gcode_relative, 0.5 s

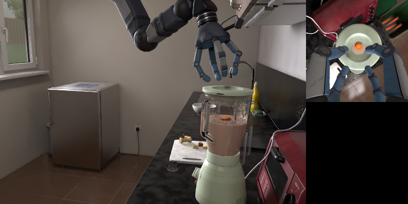R 69 -512 1196, 5 -35 -94, -78 57 -25, 62, tips 0 -37 147, 37 0 146, 0 40 147, -41 0 147. Base. Camera -566 -1031 1271, 59 78 -20, 80 -60 1

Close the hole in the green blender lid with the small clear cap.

G91 G1 X7.7 Y98.2 Z-32.2 A-1.3 B-0.5 C0.8 S62.3
M100 (ring) 1.4 0.0 -0.2
